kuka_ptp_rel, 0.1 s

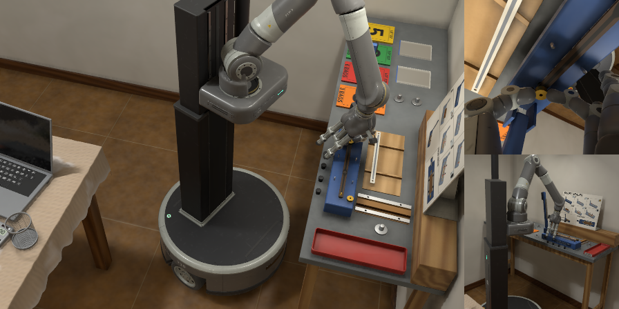R joints -52 34 -39 124 30 52 91, 434 159 71, -15 10 -98, -55 -84 0, 15, tips 0 -21 157, 30 101 174, 0 17 159, -30 105 172. Torso joints 783. Base. Camera 921 -1196 1495, -40 54 -74, 79 61 2

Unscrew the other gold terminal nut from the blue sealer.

PTP_REL {A1 -0.60, A2 -0.08, A3 -0.52, A4 0.25, A5 0.36, A6 -0.17, A7 1.28}
GRIP(14.4)
SET_thumb({thumb_x 0.0, thumb_y -3.0, thumb_z 1.0})
SET_index({index_x 0.0, index_y 1.3, index_z -0.1})
SET_middle({middle_x 0.0, middle_y 4.2, middle_z 1.1})
SET_ring({ring_x 0.0, ring_y 1.1, ring_z -0.1})
